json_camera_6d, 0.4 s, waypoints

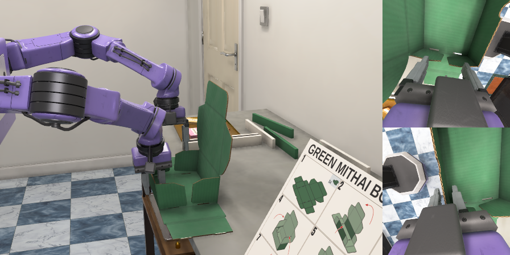R -98 158 1260, 2 84 55, 97 -15 19, 30. L -63 61 1436, 5 98 18, -98 9 -20, 84. Base. Camera 539, -3 -96 -27
{"right": {"position": [-0.098, 0.158, 1.260], "rotation": [-0.237, -0.527, 0.816, 0.971, -0.150, 0.186], "gripper": 0.030}, "left": {"position": [-0.063, 0.061, 1.436], "rotation": [0.211, 0.169, -0.963, -0.976, 0.090, -0.198], "gripper": 0.084}, "base": [0.000, 0.000, 0.000]}

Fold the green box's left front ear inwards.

{"right": {"position": [-0.090, 0.108, 1.240], "rotation": [-0.013, -0.559, 0.829, 0.996, -0.077, -0.036], "gripper": 0.038}, "left": {"position": [-0.061, 0.066, 1.438], "rotation": [0.214, 0.170, -0.962, -0.976, 0.088, -0.201], "gripper": 0.084}, "base": [0.000, 0.000, 0.000]}
